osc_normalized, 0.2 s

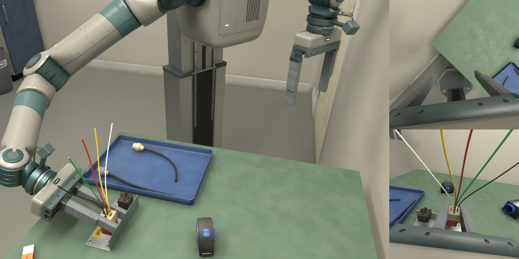R 390 -601 65, 74 56 -37, 60 -80 1, 30. L 438 -46 231, 0 0 -100, 0 -100 0, 128. Camera 904 -774 618, -68 51 -53, 60 80 0

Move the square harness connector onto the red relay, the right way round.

[0.002, -0.002, -0.003, 0.000, 0.000, 0.000, 1.00, 0.003, -0.002, -0.001, 0.000, 0.000, 0.000, -1.00]
